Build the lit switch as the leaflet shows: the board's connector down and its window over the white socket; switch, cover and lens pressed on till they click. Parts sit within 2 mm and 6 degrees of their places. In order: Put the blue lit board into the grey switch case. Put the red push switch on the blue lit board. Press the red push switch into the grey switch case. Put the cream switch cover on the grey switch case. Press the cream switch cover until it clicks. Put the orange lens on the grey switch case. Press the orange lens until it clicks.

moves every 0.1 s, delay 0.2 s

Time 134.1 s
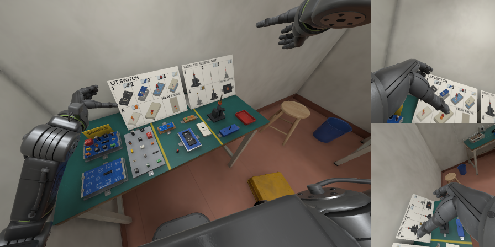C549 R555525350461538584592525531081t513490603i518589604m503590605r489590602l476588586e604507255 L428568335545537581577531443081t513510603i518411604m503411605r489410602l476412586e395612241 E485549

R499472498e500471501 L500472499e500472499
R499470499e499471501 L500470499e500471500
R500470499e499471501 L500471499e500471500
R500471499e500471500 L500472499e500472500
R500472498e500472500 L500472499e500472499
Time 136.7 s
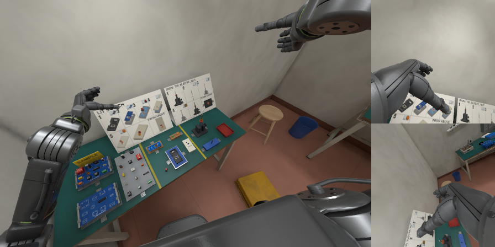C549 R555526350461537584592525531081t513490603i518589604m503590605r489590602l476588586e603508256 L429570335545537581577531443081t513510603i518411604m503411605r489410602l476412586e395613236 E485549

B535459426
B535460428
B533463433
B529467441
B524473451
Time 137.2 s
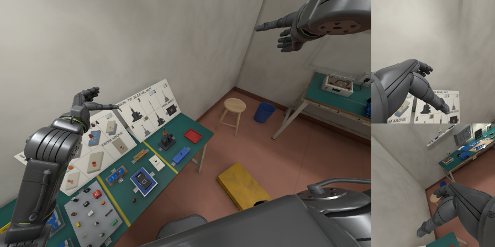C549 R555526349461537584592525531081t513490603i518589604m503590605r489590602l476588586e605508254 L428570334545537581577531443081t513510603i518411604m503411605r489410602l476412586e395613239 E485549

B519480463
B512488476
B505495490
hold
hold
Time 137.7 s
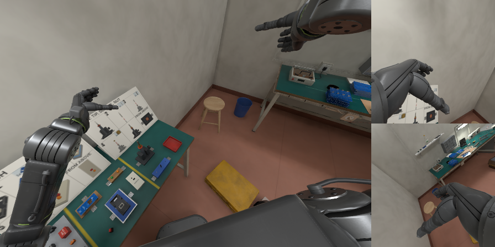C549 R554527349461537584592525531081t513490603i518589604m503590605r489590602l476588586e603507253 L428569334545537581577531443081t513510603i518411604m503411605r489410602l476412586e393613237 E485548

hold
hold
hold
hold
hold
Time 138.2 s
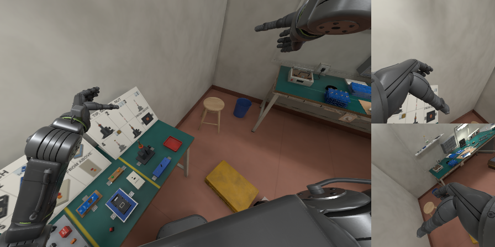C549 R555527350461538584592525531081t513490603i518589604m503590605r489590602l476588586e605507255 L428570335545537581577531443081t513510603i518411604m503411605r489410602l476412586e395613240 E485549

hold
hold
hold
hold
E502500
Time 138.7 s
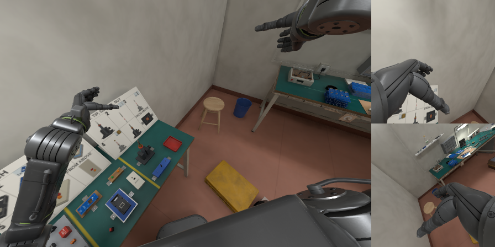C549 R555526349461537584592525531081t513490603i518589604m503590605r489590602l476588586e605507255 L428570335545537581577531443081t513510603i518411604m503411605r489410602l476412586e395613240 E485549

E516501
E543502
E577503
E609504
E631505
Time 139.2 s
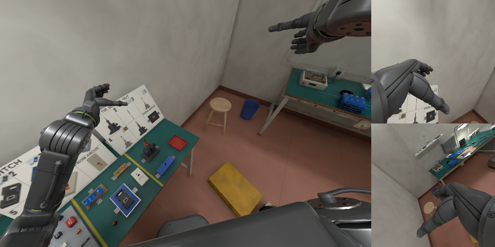C549 R566526343470537588594525522081t513490603i518589604m503590605r489590602l476588586e606507244 L439569341553537576571531436081t513510603i518411604m503411605r489410602l476412586e397613250 E491549

E640506
E636506
E619505
E590503
E555502
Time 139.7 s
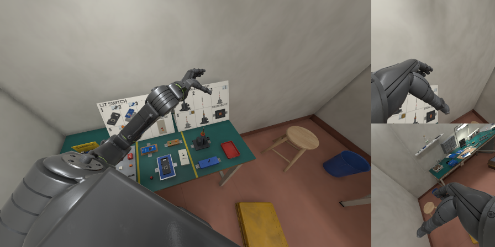C551 R623526272533538587586525456081t513490603i518589604m503590605r489590602l476588586e591507170 L524569352590537525513531406081t513510603i518411604m503411605r489410602l476412586e433612309 E531550

hold
hold
hold
hold
hold
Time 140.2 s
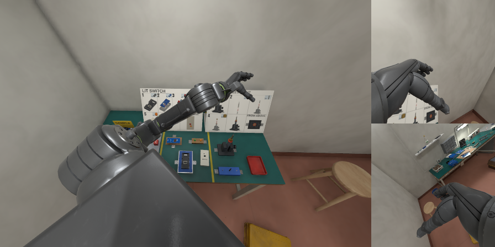C551 R630526239553537576573525436081t513490603i518589604m503590605r489590602l476588586e573507149 L554569341593537502489531405081t513510603i518411604m503411605r489410602l476412586e455612322 E545551

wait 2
Li499500500m500506500r500501500
Li498500500m500528495r500517501l501507503
Li496500500m501547477r501544490l503531505
Li496500500m502544463r502554465l506551489
Lm502526466r502539456l505547465
Lr501515466l503525460
Lm500502493l501505474
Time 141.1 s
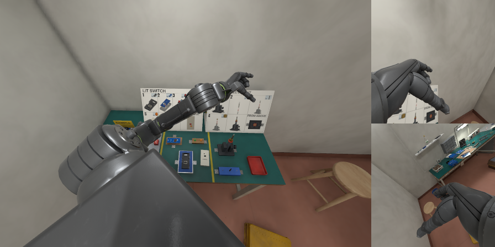C551 R630526239554538576573525436081t513490603i518589604m503590605r489590602l476588586e573507149 L554569341593537501489531405065t513510603i514411604m504455585r490452593l478442591e455612322 E545551

Lm500501495r500500497l500499491
L498501500t500498501i500503501m500500496r500499496l501500497
L493510502499499503500t500492501i500508499
L486522504499499506500t500489498i500512493l500500499
L478536507498498510500t500488494i500512489r500500499
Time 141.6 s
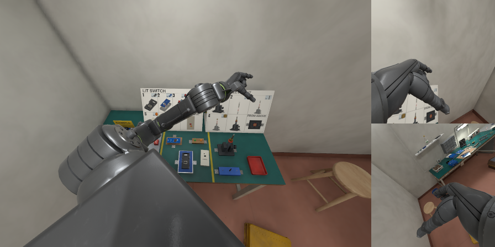C551 R630526239554537576573525436081t513490603i518589604m503590605r489590602l476588586e573507149 L554569341593537501489531405060t513510603i513413604m505464563r491467558l482467551e455612322 E545551

L472547509498497513500i500509488
L467554510497496515500i499503494e452495488
L465558510497496516500i500502496
L463559510496496516500t499505491
L462559510496496517500t499500488
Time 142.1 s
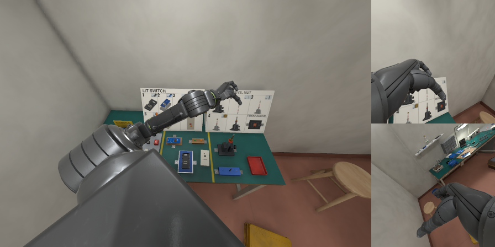C551 R630526239553537576573525436081t513490603i518589604m503590605r489590602l476588586e573507149 L546583344587549503488527404032t514491605i513430593m505463562r491466556l482467550e442612319 E545551

L461559510497497517500e458485486
L461559510497497517500e462483487
L460558509497496517500t500497501i500504499m500500499r500500499e466483488
L459557509496496517500t500500499i499500500m501500500r501500500
L458557509496496517500t500499498m501500500r501500500
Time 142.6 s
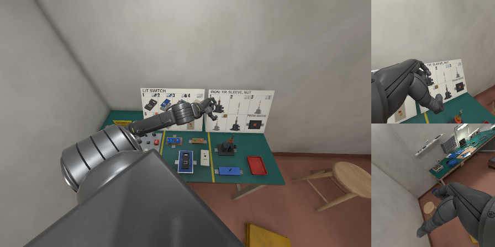C551 R630525239553537576573525436081t513490603i518589604m503590605r489590602l476588586e573507149 L531608349574567504488520403033t513492593i513430591m505463562r491466556l482467550e424607313 E545551

L458557509497496517500i500498501m500500501r500500501
L457557508497496517500
L457556507497496517500r499500500e484489492
L456555507496496517500
L456555507496496518500
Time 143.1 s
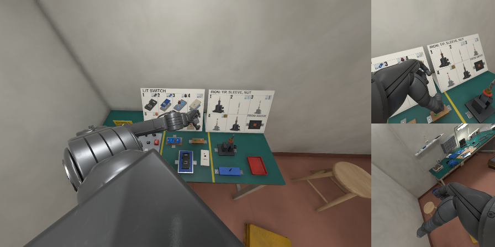C551 R630526239554538576573525436081t513490603i518589604m503590605r489590602l476588586e573507149 L514632352556583504489512401031t513491592i513431592m505463563r492466556l482467550e413602307 E545551

L455555507497496518500
L455555506497496518500
L454555505497496518500e498499497
L455555505497496517500
L459553505497497515500
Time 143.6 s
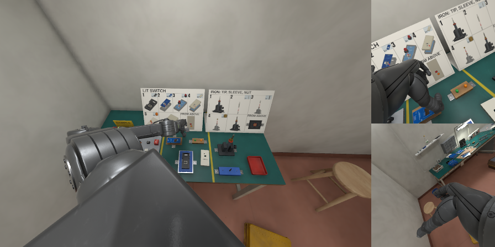C551 R630525239554538576573525436081t513490603i518589604m503590605r489590602l476588586e573506149 L496655356535594502492505400031t513491592i513431592m505463563r491466556l482467550e409599305 E545551

L464550504498498511500
L473544503498498507500
L481536502499499504500
L489523500
L495512500
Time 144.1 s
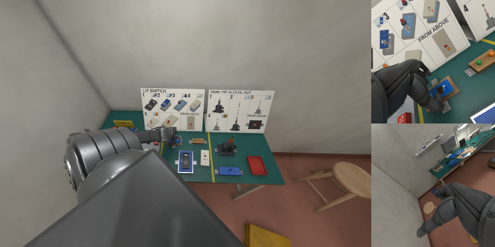C551 R630526239554538576573525436081t513490603i518589604m503590605r489590602l476588586e573507149 L479676358517598500496500400031t513491592i513431592m505463563r491466556l482467550e410601303 E545551

hold
hold
hold
hold
L500501500
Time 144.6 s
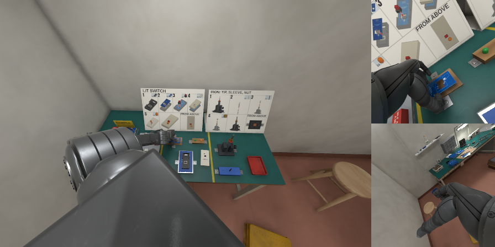C551 R630526239554538576573525436081t513490603i518589604m503590605r489590602l476588586e573507149 L477683358515599499496500400031t513491592i513431592m505463563r491466556l482467550e411604301 E545551

L500504500
L500508500
L499511499
L499511499
L499510500
hold
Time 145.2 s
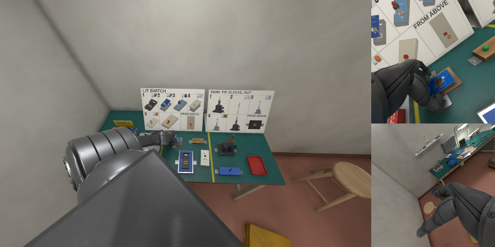C551 R630526239554538576573525436081t513490603i518589604m503590605r489590602l476588586e573507149 L477685358515599499496500400031t513491592i513431592m505463563r491466556l482467550e412605301 E545551

hold
hold
L500500499
hold
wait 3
L499499499
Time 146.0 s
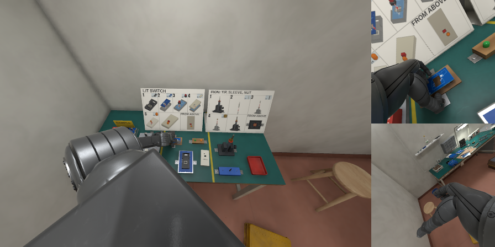C551 R630526239554537576573525436081t513490603i518589604m503590605r489590602l476588586e573507149 L477688358515599499496500400031t513491592i513431592m505463563r491466556l482467550e413607300 E545551

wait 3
Lt500498499i500502500
Lt501492499i501508500
Lt500493500i500504500
Lt500496499i500504499m500500498r500500499l500500499
Lt500501500i500502500m500500499r501500500l501500500
Lt501499500i501505500
Lm500500501l500500501
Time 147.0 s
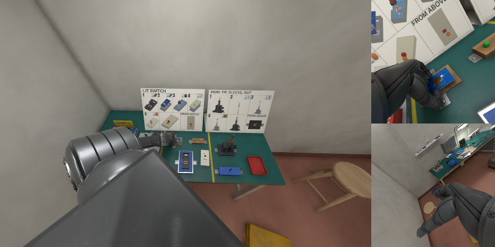C551 R630526239554537576573525436081t513490603i518589604m503590605r489590602l476588586e573507149 L477688358515599499496500400022t513485591i513436592m505463563r491466556l482467550e413607300 E545551

Lt500499500i500501500
Lt499499499i500502499m500500499r499500499l500500499
Lt499497499i500504499m500500497r499500497l500500498
L500499499l501500498
L500497499t500496499i501505499m500500497l501500498
L500494499t501496499m500500497r500500498l501500498e497495503
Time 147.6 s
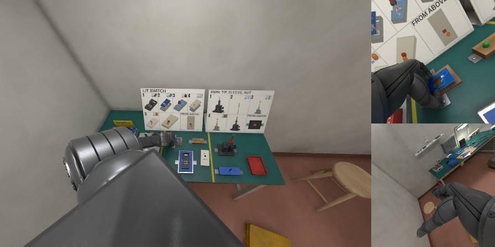C551 R630526239554537576573525436081t513490603i518589604m503590605r489590602l476588586e573507149 L477687358515599499496500400021t513485590i514439591m505463561r492466555l482467549e413607300 E545551

L499490500t501495499i501505499r500500498e495493504
L499487499m500500497r500500498l500500498e494490506
L500484498500506500500
L502482495500513500500t500496499r500499498l500499499
L505482491500519500500t500498499i500504499r500499499
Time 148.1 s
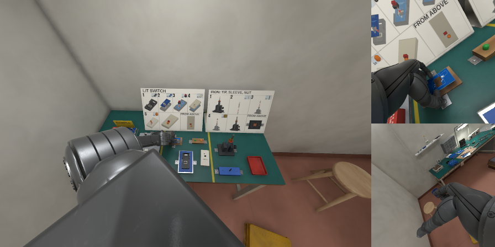C551 R630526239554538576573525436081t513490603i518589604m503590605r489590602l476588586e573507149 L477685358515599499496500400020t514484591i514439592m505463557r492466552l483467547e412605301 E545551

L507483486500523499500m500500501
L509485482500525499500
L510488480500525500500t500497499
L511490479500525500500i501505498r500499500
L512492478499525500500t500496499m500500499r500499499
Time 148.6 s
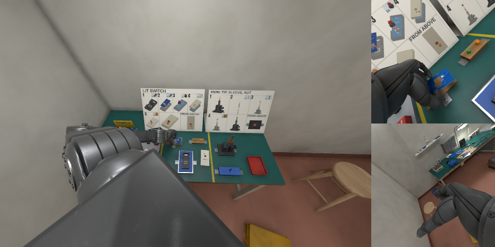C551 R630526239554537576573525436081t513490603i518589604m503590605r489590602l476588586e573507149 L479678355515599496472500404020t514484591i514439592m505463556r492466550l482466545e407595306 E545551

L511493478499525500500i501506498l500499499
L511494478499525500500t500495498m500500498r500499498
L511495478500525500500i501506498l500499498
L512495478500525499500m500499498r500499498
L512496477500526499500
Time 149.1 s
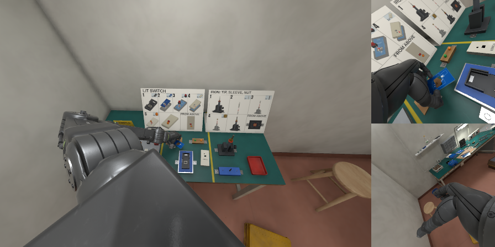C551 R630526239554537576573525436081t513490603i518589604m503590605r489590602l476588586e573507149 L483675346512599491441500419020t514484591i514439592m505463555r492465549l482466545e407587313 E545551

L512496477499526500500
L512497477499525500500
L512497478499525500500
L511498478500525500500
L511499478500525500500
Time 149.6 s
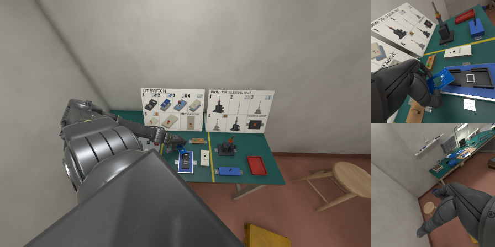C551 R630526239554537576573525436081t513490603i518589604m503590605r489590602l476588586e573506149 L488674338509599488418500442020t514483591i514439592m505462553r492464547l482465543e410581320 E545551

L511500477500525500500
L511501477499525500500
L511504478499525500500
L511507479500525500500
L509511483500521500500
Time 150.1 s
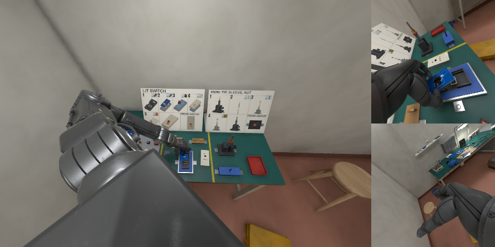C551 R630526239554538576573525436081t513490603i518589604m503590605r489590602l476588586e573506149 L493674328503599485403500477019t514483590i514440592m505462553r492464547l482465543e416578327 E545551

L506513488500515500500e526501516
L504510493500509500500e520500512
hold
hold
hold
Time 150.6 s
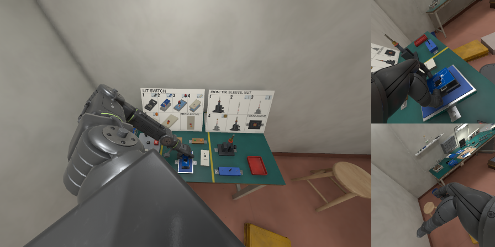C551 R630526239554538576573525436081t513490603i518589604m503590605r489590602l476588586e573506149 L496678322499599484400500503019t514483590i514440591m505462553r492464547l482465543e426578334 E545551

hold
hold
L499504499499499502500
L499508500498498504500
L499511500497498505500
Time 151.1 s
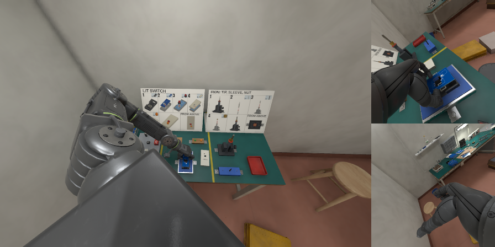C551 R630526239554537576573525436081t513490603i518589604m503590605r489590602l476588586e573507149 L496679322499599484400500504019t514483590i514440591m505462553r492464547l482465543e427578335 E545551

L499512500498498505500
L499509501
L499506502502500502500
L501503501503500500500
L502502500504500500500
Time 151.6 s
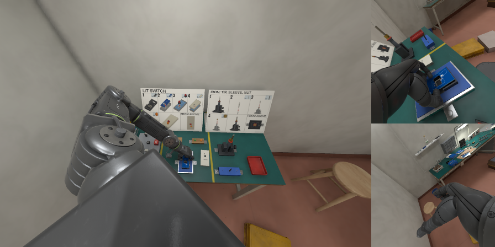C551 R630526239554538576573525436081t513490603i518589604m503590605r489590602l476588586e573507149 L496683322494598481400494502019t514483590i514440591m505462553r492464547l482465543e430581335 E545551

L501502498502500497500
L499502499501500495500
L498503499501500494500
L498503500501500495500
L498502499
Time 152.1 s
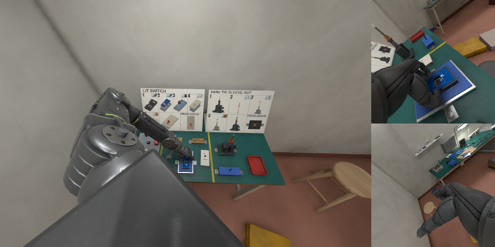C551 R630526239554537576573525436081t513490603i518589604m503590605r489590602l476588586e573507149 L496684322496599484400497502019t514483590i514440591m505462553r492464547l482465543e429582334 E545551

L499500499500500498500
L499500499
hold
hold
hold
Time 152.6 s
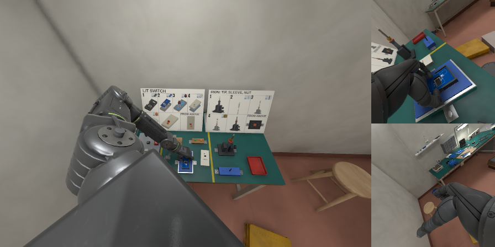C551 R630526239554538576573525436081t513490603i518589604m503590605r489590602l476588586e573507149 L496685322500599485400501502019t514483590i514440591m505462553r492464547l482465543e431581336 E545551

hold
Lt500498500i501504499
Lt499502501i499498500m500501503r500502502l500500501
Lt498507501i499492500m500500505r500502507l501502505
Lt497509501i498490500m500502507r500501505l500501504
Lt500507501i499489501m500501506r500501503
Li499489501m500500504r500500502l500500501
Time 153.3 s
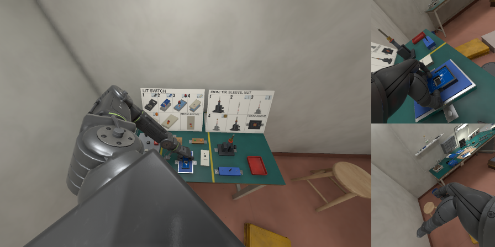C551 R630526239554538576573525436081t513490603i518589604m503590605r489590602l476588586e573507149 L496685322500599485400500502023t513486591i514438591m505463557r492466551l482466546e432581336 E545551

Lt501501500i499493501l500500501
Li500500501
L499497499i500502500r500500502l500500501
L499493499i500503500l500500501
L499487499
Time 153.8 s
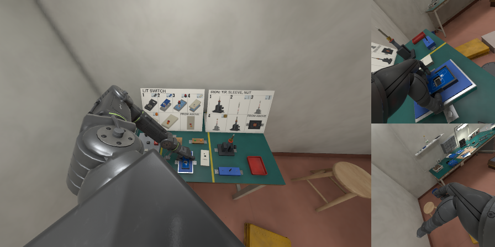C551 R630526239554538576573525436081t513490603i518589604m503590605r489590602l476588586e573507149 L496685322500599485400501502033t513491592i512427592m505463562r492466554l482466548e431581336 E545551

L500482499l501501501
L500482499
L500487499
hold
L500497499
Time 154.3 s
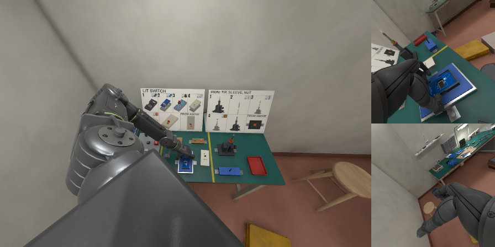C551 R630526239554537576573525436081t513490603i518589604m503590605r489590602l476588586e573507149 L496679322500599485400501502032t513491592i512430592m505463562r492466556l482467550e428578335 E545551

hold
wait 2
Lt501501503i500498504
Lt501506509i499492510
Lt501513512i500485512
Lt502517509i501487508
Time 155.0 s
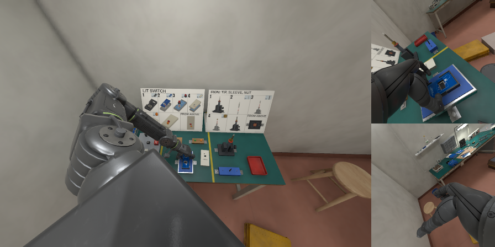C551 R630526239554538576573525436081t513490603i518589604m503590605r489590602l476588586e573507149 L496678322500599485400501502034t513492593i512428594m505463562r492466556l483467550e427578335 E545551

Lt501513503i501491501
Lt499507500
Lt498503499
Li500497499
hold
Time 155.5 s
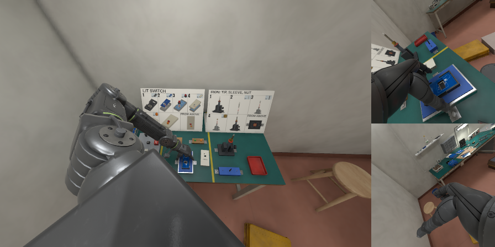C551 R630526239554538576573525436081t513490603i518589604m503590605r489590602l476588586e573507149 L496678322500599485400501502059t514510603i513414605m505463562r492466556l483467550e427578334 E545551

hold
hold
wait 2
Le504498503
Le505497504
Le507496505
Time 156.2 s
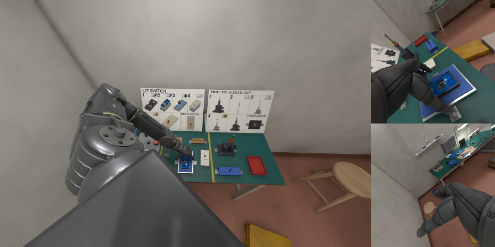C551 R630526239554538576573525436081t513490603i518589604m503590605r489590602l476588586e573507149 L496678322500599485400501502061t513511603i512411604m505463562r492466556l483467550e427578335 E545551

Le507496505
Le507495505
Lt500494502i500502501e502498502
L499497498499495500500t500487501i500507501e492504495
L498495498497488500500t500483501i500512501e489500494
L496493498496482500500i500512501e481502488
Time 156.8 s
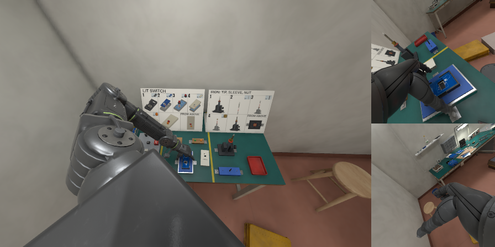C551 R630526239554538576573525436081t513490603i518589604m503590605r489590602l476588586e573507149 L496678322500599485400501502058t513509604i512412604m505463562r492466556l483467550e427578335 E545551

L494491498495478499500t500490500i500512500
L492491497494475498500t500488500i500512500
L490493497494475498500t500488500i500511500
L490495497495475498500t500489500i500512500
L489496497495475498500t500492500i500510500
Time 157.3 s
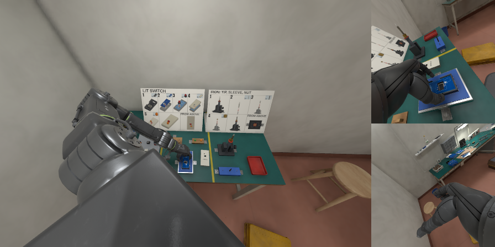C551 R630526239554537576573525436081t513490603i518589604m503590605r489590602l476588586e573507149 L495676320506598479403500476028t513488605i513432605m505463562r492466556l483467550e420579330 E545551

L489497496495475497500t500494499i501510499r500500499
L488497495495475497500t500502500i500502500r499500500
L488498495496475496500t500499499i500503499
L488499495496475496500t501484496i502516495m500500499r500500498l500500499
L487500495496476496500t500499500i500501500m500500501r501500500l500500501
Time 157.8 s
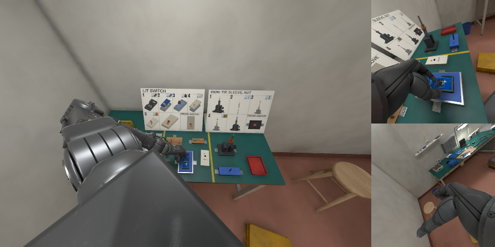C551 R630526239554538576573525436081t513490603i518589604m503590605r489590602l476588586e573507149 L491674319517595475416500445013t513479604i513444605m505463562r492466555l482467550e410582319 E545551

L487500494496476496500t501490497i502510497m500500499r500500499l500500499e481512462
L488500494496476496500t499508502i498490503m500500501r500500501l500500501
L488500494497475495500
L488500494497475495500t499507502
L487500493498475495500
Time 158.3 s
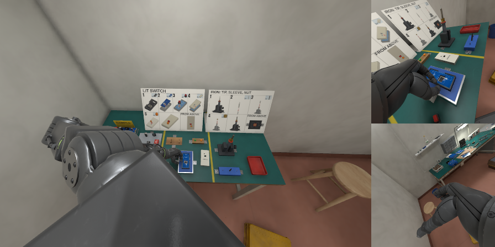C551 R630526239554537576573525436081t513490603i518589604m503590605r489590602l476588586e573507149 L487674317530592477439500421004t513473603i514449604m505463562r492466555l482467550e402587305 E545551

L487501493498475495500i500499500
L488501493498476495500
L489501493499476495500e499515441
L489501493499476494500e503514440
L489501493499475494500
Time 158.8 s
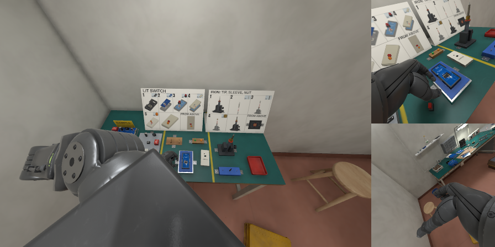C551 R630526239554537576573525436081t513490603i518589604m503590605r489590602l476588586e573507149 L483674315543589486470500405012t512478604i513443606m505463563r492466556l482467550e397593283 E545551

L489502493500475494500
L489502493500476494500
L489502492500476494500
L489502492501476494500e527510440
L490503492501475494500e527508447
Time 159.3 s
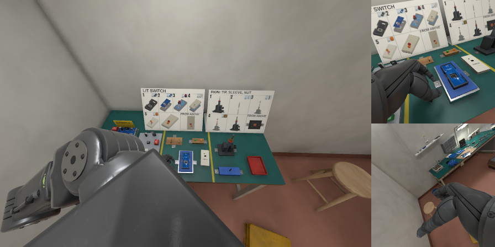C551 R630526239554537576573525436081t513490603i518589604m503590605r489590602l476588586e573506149 L479674313553585502503500400012t512478604i513443606m505463563r492466556l482467550e400599259 E545551

L490503493502475495500e526506457
L491503493502476495500e524505465
L491503493502476495500e521504472
L491504494503476494500e518505479
L491504494503475494500e516505485
